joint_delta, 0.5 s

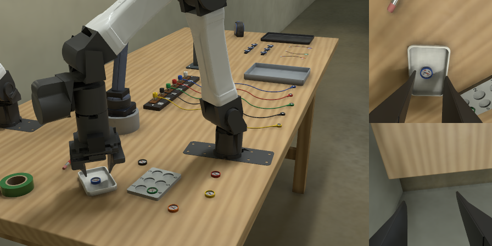R joints 0 22 77 78 88 -1, 398 -294 922, 4 3 -100, -2 100 3, 75. L joints 39 13 111 57 90 73, 265 80 831, -2 0 -100, -56 83 1, 43. Camera 951 496 1264, -87 -29 -39, -31 95 -1

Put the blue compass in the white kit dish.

L497387439648500495532
